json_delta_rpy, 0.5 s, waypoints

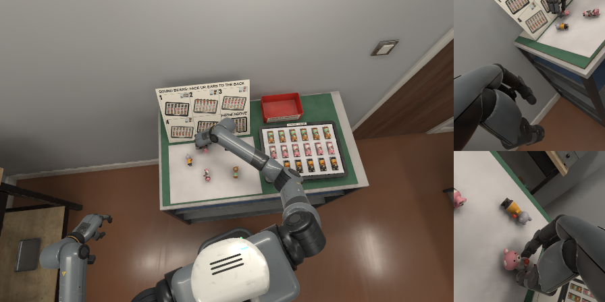R 620 -89 915, 17 2 -98, 19 98 5, 8, tips 17 30 124, 25 64 125, 6 44 75, -13 40 67. L 387 401 1065, -1 -1 -100, -83 56 0, 19, tips 17 -22 124, 26 -71 125, 6 -43 75, -13 -41 67. Base. Camera 129 -20 2093, 33 -13 -93, -39 -92 -1

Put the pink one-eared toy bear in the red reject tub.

{"right": {"position": {"x": -0.5, "y": -1.7, "z": 22.4}, "grip": 0.00, "thumb": {"thumb_x": 0.8, "thumb_y": 10.9, "thumb_z": -3.4}, "index": {"index_x": -1.0, "index_y": -10.2, "index_z": -3.2}, "middle": {"middle_x": 0.0, "middle_y": 0.1, "middle_z": -5.5}, "ring": {"ring_x": -0.1, "ring_y": 0.1, "ring_z": -5.4}}, "left": {"position": {"x": 0.2, "y": 0.0, "z": -0.1}, "thumb": {"thumb_x": 0.1, "thumb_y": 0.0, "thumb_z": 0.0}, "index": {"index_x": 0.3, "index_y": 0.4, "index_z": 0.0}, "middle": {"middle_x": 0.0, "middle_y": -0.4, "middle_z": -0.3}, "ring": {"ring_x": -0.2, "ring_y": -0.1, "ring_z": -0.5}}}
